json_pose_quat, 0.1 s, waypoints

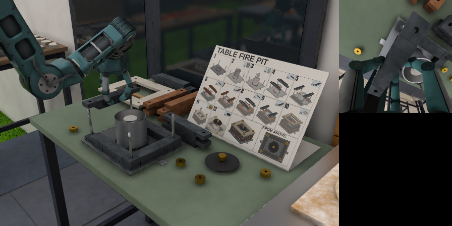R 445 16 145, 0 0 -100, -10 -100 0, 39, tips 0 -35 153, 21 12 150, -21 12 151. Base. Camera -228 -825 603, 67 60 -44, 66 -75 -2
{"arm": {"position": [0.445, 0.016, 0.145], "rotation": [0.001, -0.999, 0.049, 0.002], "gripper": 0.039, "thumb": [0.000, -0.035, 0.153], "index": [0.021, 0.012, 0.150], "middle": [-0.021, 0.012, 0.151]}, "base": [0.000, 0.000, 0.000]}

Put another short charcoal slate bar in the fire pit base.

{"arm": {"position": [0.445, 0.019, 0.146], "rotation": [-0.003, -0.999, 0.054, -0.003], "gripper": 0.024, "thumb": [0.000, -0.020, 0.148], "index": [0.015, 0.005, 0.147], "middle": [-0.015, 0.004, 0.147]}}
